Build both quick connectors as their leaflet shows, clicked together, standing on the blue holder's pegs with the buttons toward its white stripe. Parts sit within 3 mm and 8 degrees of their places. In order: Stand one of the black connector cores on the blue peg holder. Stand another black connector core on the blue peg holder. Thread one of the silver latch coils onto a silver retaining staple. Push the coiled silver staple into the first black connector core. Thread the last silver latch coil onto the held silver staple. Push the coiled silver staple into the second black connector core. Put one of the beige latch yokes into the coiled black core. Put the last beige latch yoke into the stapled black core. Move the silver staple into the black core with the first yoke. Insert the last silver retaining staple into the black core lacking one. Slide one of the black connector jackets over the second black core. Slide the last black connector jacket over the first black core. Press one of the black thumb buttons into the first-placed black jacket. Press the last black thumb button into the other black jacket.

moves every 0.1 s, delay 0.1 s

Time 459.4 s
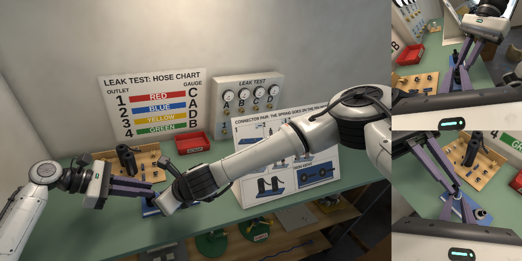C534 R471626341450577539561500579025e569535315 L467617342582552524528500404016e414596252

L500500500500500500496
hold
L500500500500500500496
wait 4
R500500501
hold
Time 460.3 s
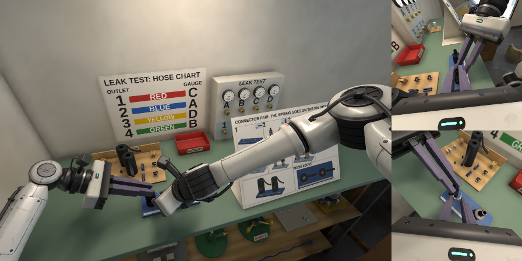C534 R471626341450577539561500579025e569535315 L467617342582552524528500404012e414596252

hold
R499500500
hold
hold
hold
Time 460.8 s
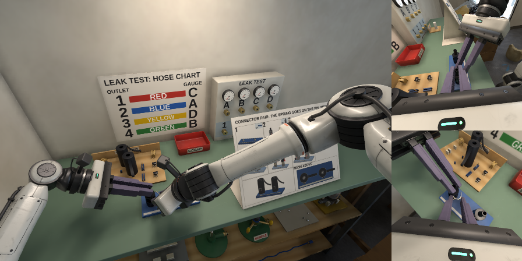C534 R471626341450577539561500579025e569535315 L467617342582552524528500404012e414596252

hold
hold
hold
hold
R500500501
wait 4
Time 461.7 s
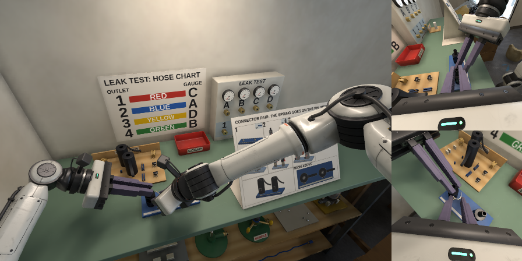C534 R471626341450577539561500579025e569535315 L467617342582552524528500404012e414596252

R499500501
hold
hold
hold
hold
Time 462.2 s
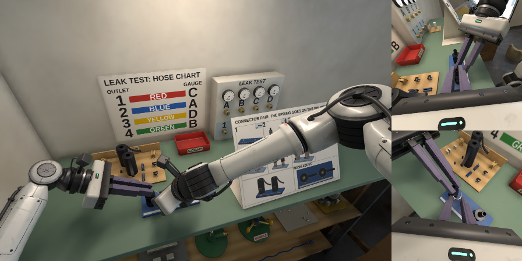C534 R471626341450578538561500579025e569535315 L467617342582552524528500404012e414596252

R499499502
hold
hold
R499500502
hold
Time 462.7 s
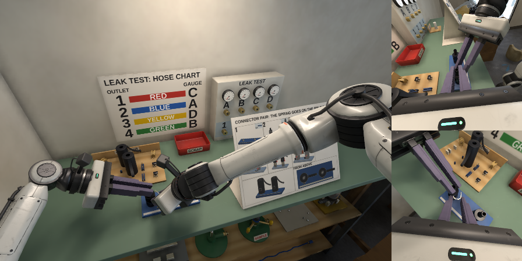C534 R471626342450578538561500579025e568534315 L466617342582552525529500404012e414596252

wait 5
R499500501
R500500501
hold
R500500500
hold
hold
R500501499
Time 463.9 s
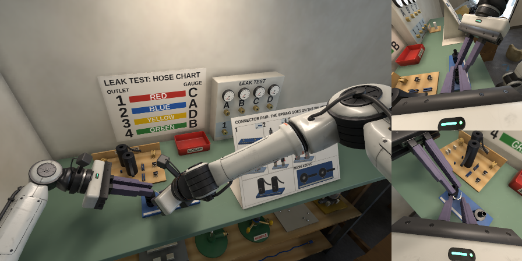C534 R471626341450578539561500579025e569535315 L467617342582552524528500404012e414596252

hold
hold
hold
hold
hold
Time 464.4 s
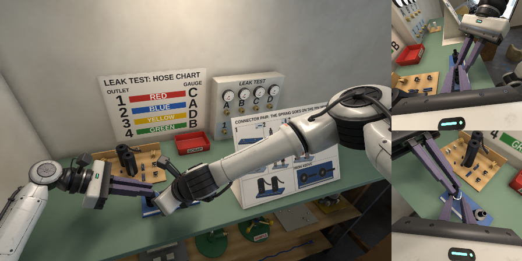C534 R471626341450577539561500579025e569535315 L467617342582552524528500404012e414596252

hold
hold
L500500500500500500515
L500500500500500500506
hold
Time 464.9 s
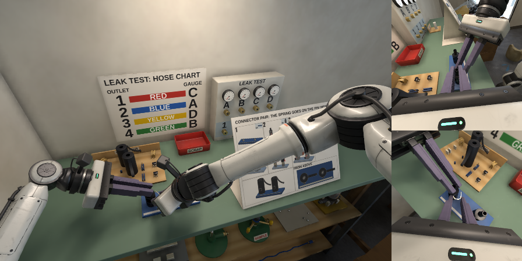C534 R471626341450577539561500579025e569535315 L467617342582552524528500404012e414596252

hold
hold
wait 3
R501500500
hold
R501499499
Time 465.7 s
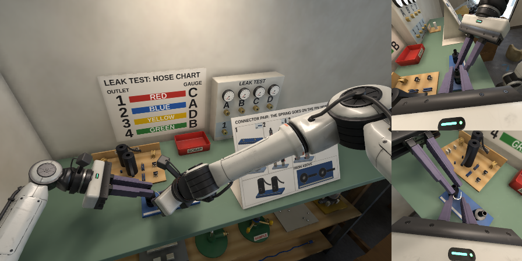C534 R471626341450577539561500579025e569535315 L467617342582552524528500404018e414596252

hold
R501500499
hold
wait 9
R499500501
hold
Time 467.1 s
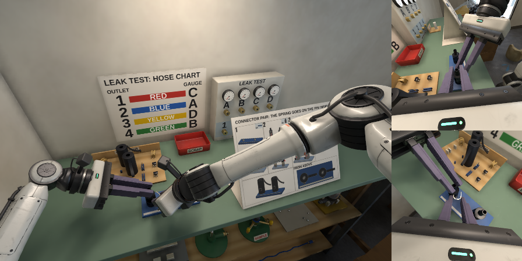C534 R471626341450577539561500579025e569535315 L467617342582552524528500404018e414596252

hold
R500500501
hold
hold
R499499501
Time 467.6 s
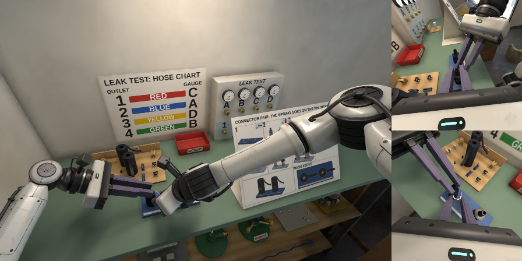C534 R471626341450577539561500579025e569535315 L467617342582552524528500404018e414596252

hold
hold
hold
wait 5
R501500500
R501500499
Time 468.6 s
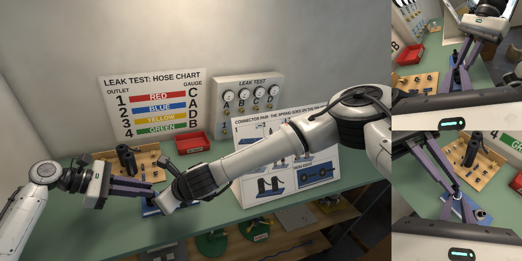C534 R471626341450577539561500579025e569535315 L467617342582552524528500404018e414596252

R501501499
R501501499
R501500498500501500500
R501500498500502500500
R501500497500503500500
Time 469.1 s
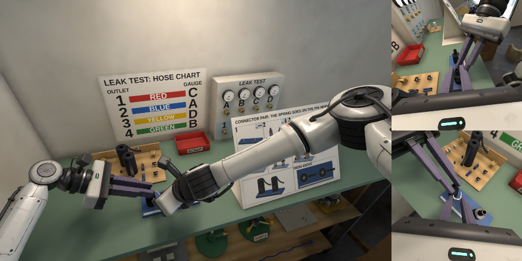C534 R471626341450577539562500579025e569535315 L467617342582552524528500404018e414596252

R501500496500504500500
R501500495500506500500
R501500494500508500500
R502500492500511500500e491503501
R503499490499513500500e488503501
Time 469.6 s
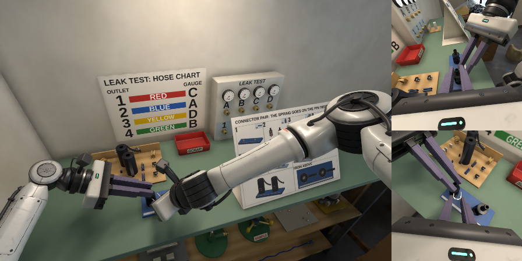C534 R472626338454577544569500572025e568538315 L467617342582552524528500404018e414596252

R503500489499513499500
R503500490500512499500
R502500492500510499500
R501500494500508500500
R501500496500505500500
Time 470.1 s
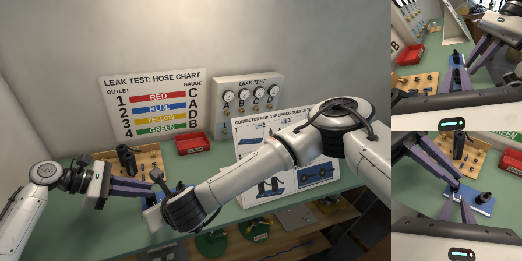C534 R474626333467578553584500553025e561541315 L467617342582552524528500404018e414596252

hold
hold
hold
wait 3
R501498495 L500490500
R504495490499500500500 L499481500
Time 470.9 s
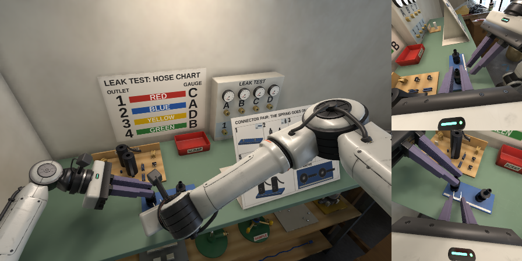C534 R474626332468578554586500551025e560541315 L467617342582552524528500404018e414596252

R508494489498500500500 L496478499
R513495491496500501500 L492479497
R524496493491501502500 L490479497
R536495494487502503500 L488479498500501499517
R545492494484502504500 L487478502
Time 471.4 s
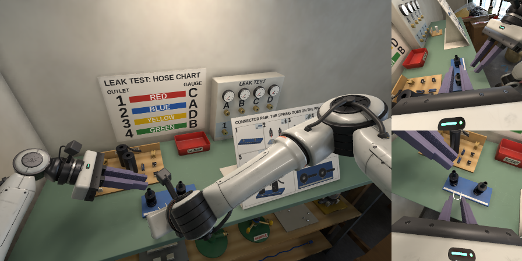C534 R483623327467582546586507550025e575537314 L463605341582552524528500404018e410593254

R548491494483502504500 L487478507
R549490495483502503500 L491484513
R549488495484502503500 L495492516
R549487495484502504500 L499498511
R548486495484502504500 L500500504
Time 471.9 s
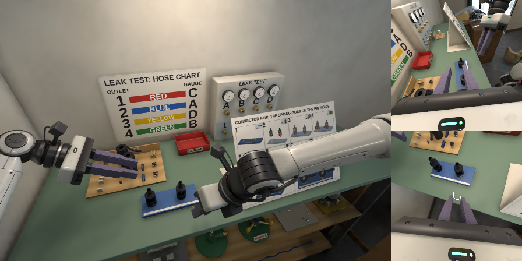C534 R507618324462590524587525542025e602531303 L458597346583551524527500404035e409587259

R547485496485502503500
R544486497486502502500
R535488498488501502500
R525491498492500502500
R513496499496500500500
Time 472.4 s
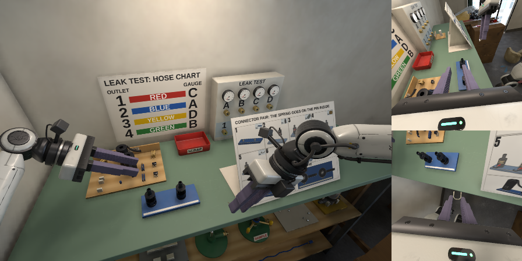C534 R530610322456590502586541530025e623532284 L458597347583551524527500404035e409586260

R504499500
hold
hold
B500500499
R500500500 B500500491
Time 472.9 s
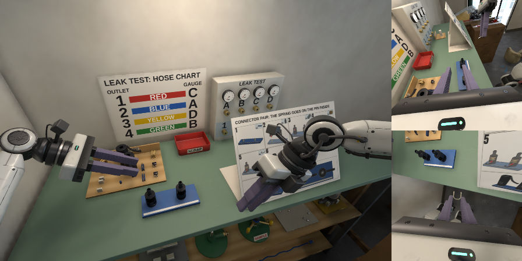C534 R534609322456590499586542529025e624533282 L458597347583551524527500404035e409586260

B500500476
R501500500 B500500459
L502499501 B500500446
B500500438
R501500499 L501500500 B500500435
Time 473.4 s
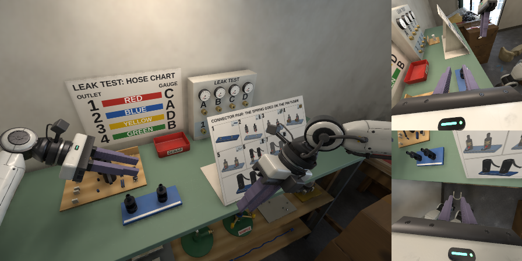C535 R540613320456590501587542524025e628537275 L465601349584551519522500403035e412590265

B500500437
R500500500 B500500444
B500500455
B500500470
R499500500 L499500500 B500500487
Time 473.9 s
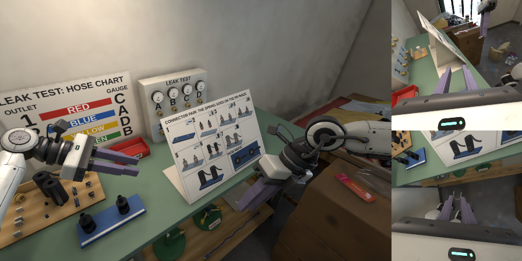C534 R532612320456590500587542527025e621536278 L457600346583551522525500403035e406589261

R498500500 L498500500
hold
hold
hold
L485498499500501504500
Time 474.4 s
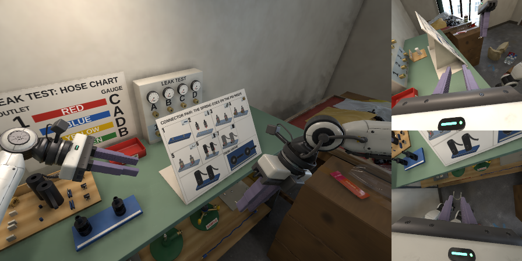C534 R529612320456590499586542529025e620536281 L454600345583551524527500404035e405589259

L469496498500501507500
L461495498500501509500
L459496498499502510500
L453496498499502512500
L447496497499502513500
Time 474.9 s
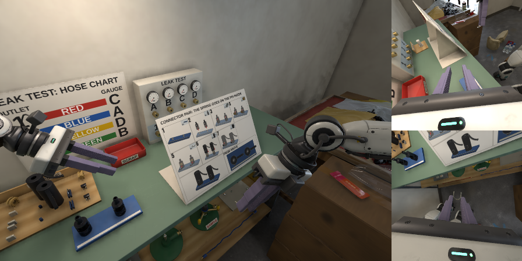C535 R533612320456590499586542529025e623536281 L439598345575563521525503403035e402582260

L444496497499502515500
L443497497499503516500
L443499497499503517500
L442500497499502518500
L443501497499503518500
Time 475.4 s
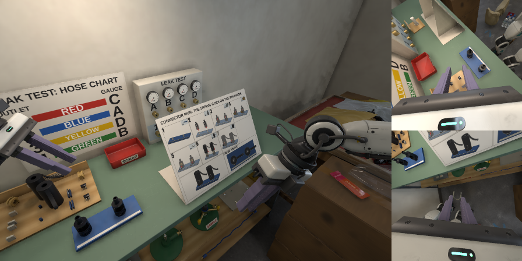C535 R533612320456590499586542529025e623536281 L404596342552584516518508402035e393562264

L445503498499503519500
L448505498499503520500
L451506498499503520500
L455508498499503519500
L458510499499503519500
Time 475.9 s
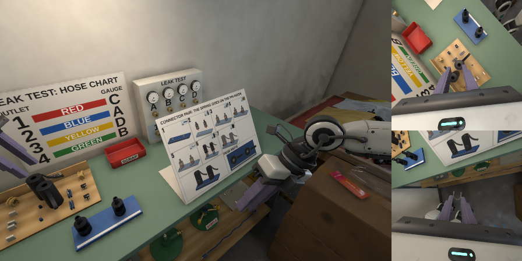C535 R533612320456590499586542529025e623536281 L376599341521597512508510401035e392550266

L462512499498503519500
L466513499498502519500
L470514500498502520500
L472516499498503519500
L476517499498503519500
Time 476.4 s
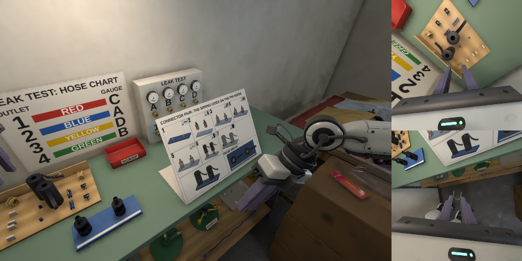C535 R533612320456590499586542529025e623536281 L359605340489599508500508400035e392552265

L480519499498503519500
L484520499497502518500
L488520500497502517500
L493520501498502514500
L495521499499502511500
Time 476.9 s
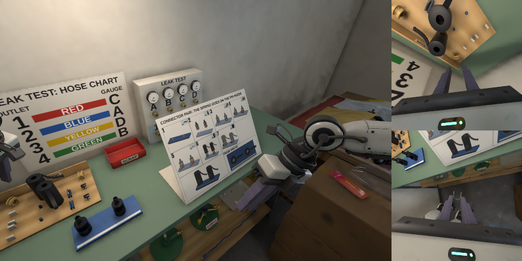C535 R533612320456590499586542529025e623536281 L350617339455589504493501400035e392562263

L498521499499501506500
L499520500
L500512501
L500504500
hold
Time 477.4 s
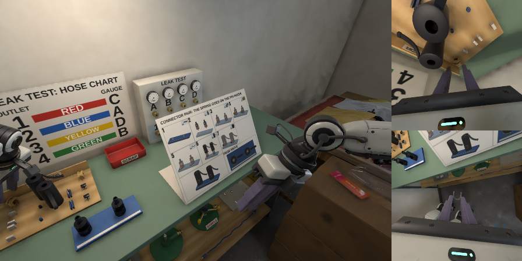C534 R529612320456590499586542529025e620536280 L346625340450587504492500400035e390566263

hold
hold
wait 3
L500506500
L500512499
L501513499
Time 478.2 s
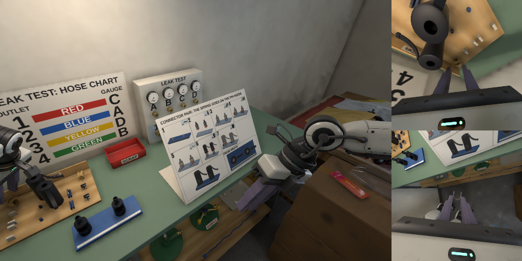C535 R533612320456590499586542529025e623536281 L349628339450587504492500400035e394566263

L500511500
L500508501
L500504500
hold
L500500500
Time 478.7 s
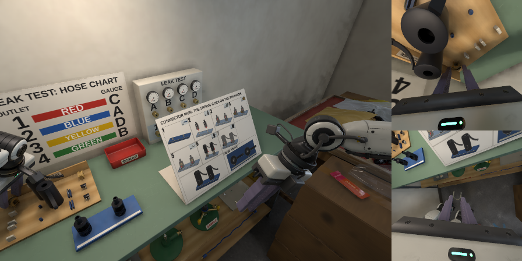C534 R529612320456590499586542529025e620536280 L346631339450587504492500400035e391568263

L500500500501500500493
hold
hold
L500500500500500500493
hold
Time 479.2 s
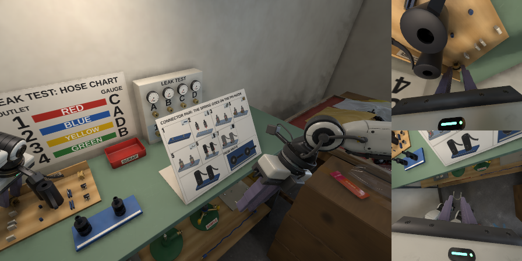C535 R533612320456590499586542529025e623536281 L349631339450587504492501400028e394568262

L500500500500500500493
L500500500500500500504
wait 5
L500494500
L500487500
L500484500
L502484499e494491500
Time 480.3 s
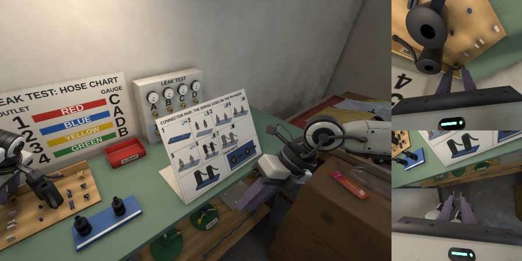C534 R529612320456590499586542529025e620536280 L346627339450587505492501400028e389567262

L508482496501499500500
L515480491503497500500
L524476487504496500500
L530472484505495499500
L535469482506493498500
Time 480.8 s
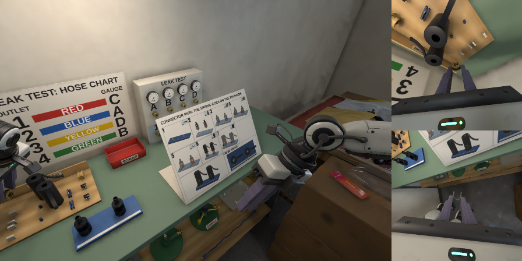C534 R529612320456590499586542529025e620536281 L354616335450586508496506400028e384566257

L538468480507492497500
L540468481508491495500
L540469482508489494500e496495497
L541472483509488492500e495488499
L542474485510488491500e492481498
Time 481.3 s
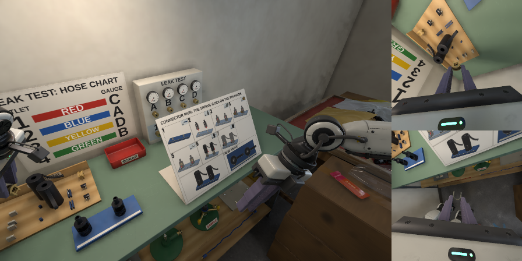C535 R533612320456590498586542529025e623536281 L381597324455588515516524404028e382564250

L540478487510488490500e492479498
L537482489510488489500e494483498
L534485491510488488500e494486496
L532488493510488488500e495485497
L529492495510488489500e494486495
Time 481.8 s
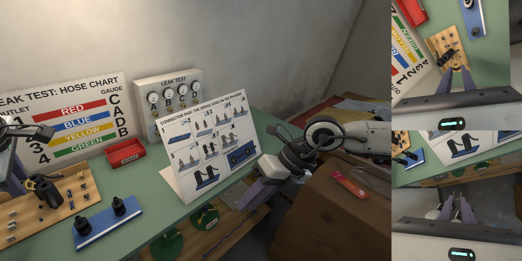C535 R533612320456590498586542529025e623536281 L401587318468592524542537417028e378554248

L528494496510488489500e494488494
L527496497511488489500e494488493
L525498498511489489500e495489493
L523500499510489490500e497496495
L522502499510488490500
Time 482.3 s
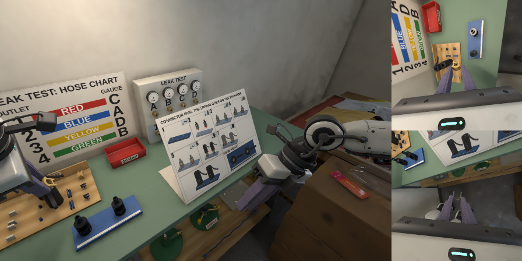C535 R533612320456590499586542529025e623535281 L415585317479590537566542438028e375549245

L522504500511488490500
L520505501511488490500
L519507501511488491500
L519509501511488491500
L518510502511488492500
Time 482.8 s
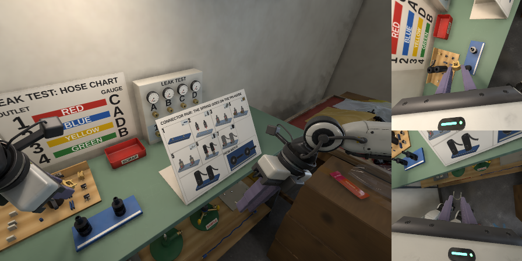C535 R533613320456590498586542529025e623536281 L425589317483585550584539461028e376554244

L517511502511487492500
L516513502511487492500
L515514502511487493500
L514515503511487493500
L514517503511486494500
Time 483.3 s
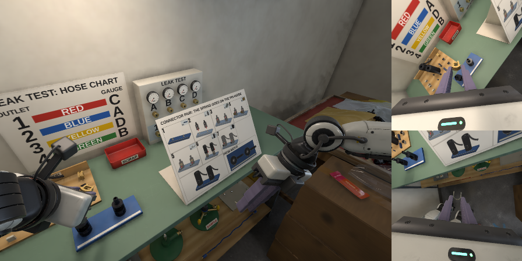C535 R533612320456590499586542529025e623536281 L435596318480574564595530495028e381565247

L514519502511486494500
L514519502511486494500
L513520502511486495500e521523511
L512522503510486496500
L512524503510485496500
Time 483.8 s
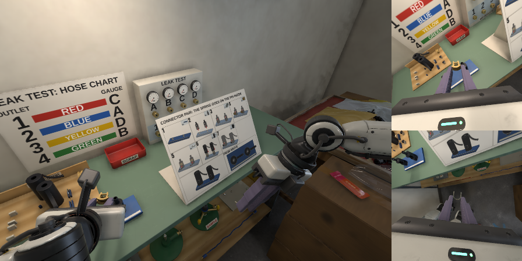C535 R533612320456590499586542529025e623536281 L442607320468563571595518526028e392579253

L512525502510485495500e530531502
L511526501510485496500e530530500
L510527501510485497500e530525501
L510526501509486497500
L508523501507488497500
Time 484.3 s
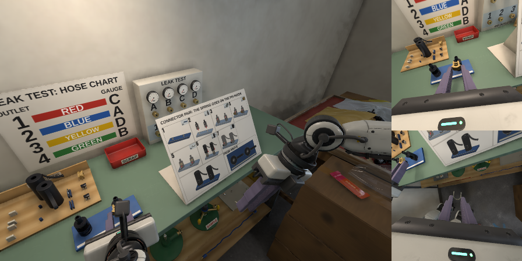C535 R533612320456590499586542529025e623536281 L448622321451552570584504555028e408593254

L503521504504493498500
L498518506502497499500
L497511504
hold
hold
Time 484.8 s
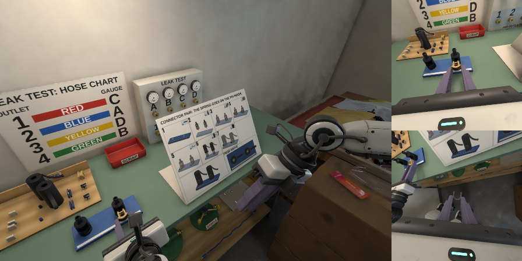C534 R529612320456590499586542529025e620536280 L445629322448550569580500561028e408597253

hold
hold
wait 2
L497499504500501500500
L494499508
L494500508500501500500
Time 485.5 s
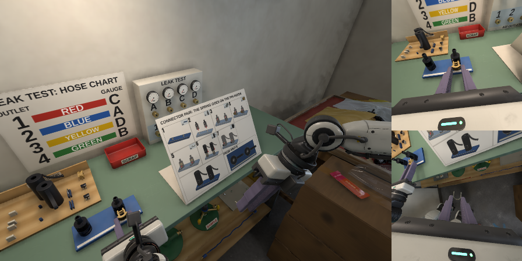C535 R533612320456590499586542529025e623536281 L447629324448550569580500560028e411596253

L495500507
L495500506e496495503
L496500506
L496500506
L496500505
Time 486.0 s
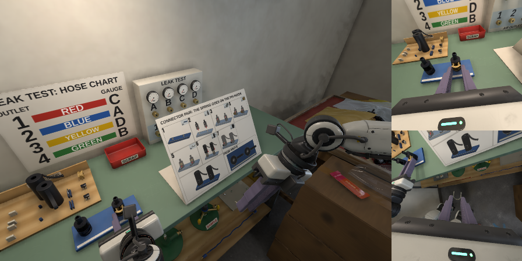C535 R533612320456590499586542529025e623536281 L444629327448550570580500560028e409594253

L497500504
L497500504
L497500504
L498500503
L498500502
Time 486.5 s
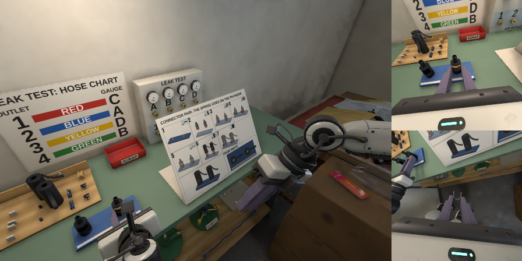C535 R533612320456590499586542529025e623536281 L443629330448550570580500559028e408594254

L498500503
L498500503
L498500503
L498500503500499500500
hold
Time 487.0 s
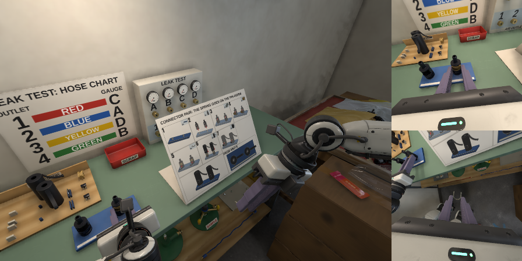C535 R533612320456590499586542529025e623536281 L442629330448550569580500560028e408594254

hold
L499500502500500500515
L499500502500500500503
L500501500
L503501496
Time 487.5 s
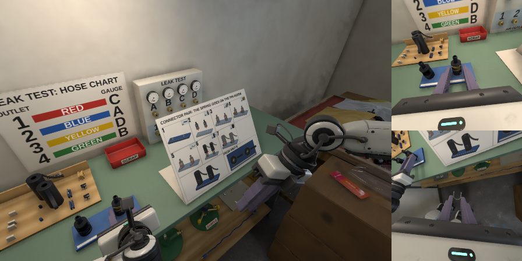C535 R533612321456590498586542529025e623536281 L442629331448550569580500560043e408594254

L505501493498500498493
L505501493495500496493
L505501494493500495500
L505501494491500494500
L504501495492500494500
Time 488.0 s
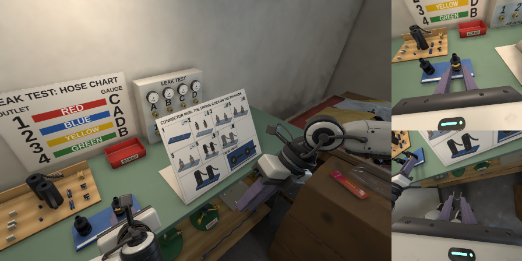C534 R529612320456590499586542529025e620536280 L441629327452561563580500560032e405594254

L503501496494500495500
L502501497496500497500
hold
hold
L500500500500500500493
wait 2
